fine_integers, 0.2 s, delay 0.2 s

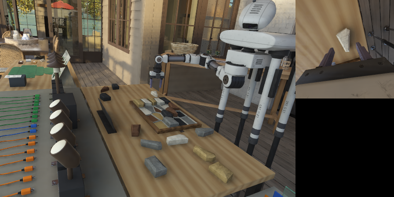R 520 -506 80, 1 -1 -100, -98 17 -1, 68. Base. Camera 1280 913 564, -41 -84 -35, -91 41 8
52017,-50622,7968,20192,-24061,165,6817,0,0,0

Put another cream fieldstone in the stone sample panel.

52080,-50533,7447,20211,-23982,152,6817,0,-20,0
